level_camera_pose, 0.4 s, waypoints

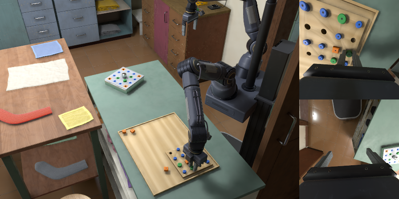R 254 849 1733, 0 100 0, -67 0 -74, 110. L 200 1120 854, -1 100 0, 61 1 -79, 20. Base. Camera 1157, 0 64 77, 100 1 0
R563712683500600500433500426110 L550780464499600500561501421020 B500500500

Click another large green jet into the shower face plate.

L550777464499600501561501421000
